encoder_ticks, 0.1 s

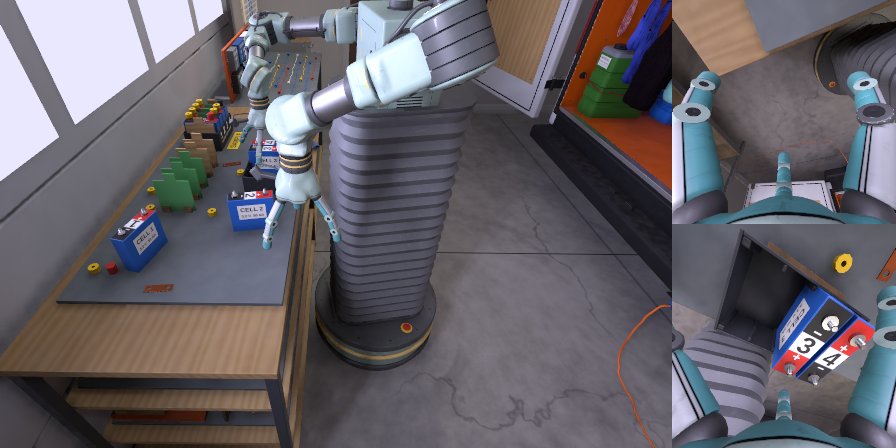R joints 86 31 -106 117 -129 90 -18, 410 -111 145, 1 0 -100, -17 -99 0, 142, tips 0 -112 126, 89 51 135, -89 51 135. L joints -24 114 2 126 -103 68 -68, 333 419 234, 0 0 -100, 0 -100 0, 142, tips 0 82 147, 71 -41 147, -71 -41 147. Torso joints 465. Base. Camera 360 1009 729, -13 -76 -64, -99 16 1
3024,2399,842,3380,582,3070,1840,142,0,-112,126,89,51,135,-89,51,135,1778,3350,2067,3485,874,2821,1272,142,0,82,147,71,-41,147,-71,-41,147,465,0,0,2048

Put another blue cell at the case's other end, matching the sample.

3072,2406,864,3403,625,3103,1828,142,0,-112,126,89,51,135,-89,51,135,1778,3351,2067,3486,874,2821,1272,142,0,82,147,71,-41,147,-71,-41,147,465,0,0,2048
